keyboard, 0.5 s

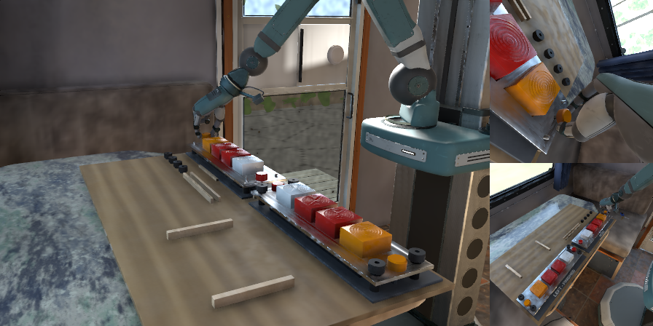R -107 293 1212, -14 92 36, -93 0 -37, 11, tips 15 28 124, 15 64 126, 7 45 65. Base. Camera 681, 0 30 95, 100 0 0

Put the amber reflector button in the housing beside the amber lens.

> f3 s1 x11
